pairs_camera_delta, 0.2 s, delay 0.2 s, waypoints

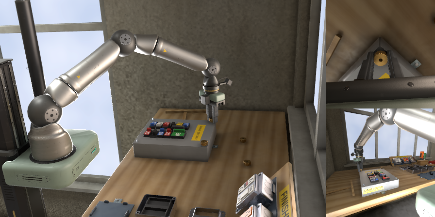R 208 43 1606, 8 93 36, 55 26 -79, 23. Camera 703, -7 -93 -36

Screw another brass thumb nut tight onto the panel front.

position x=-1 y=+2 z=-1 rotation rx=+0.7 ry=+7.7 rz=+3.5 grip=+10
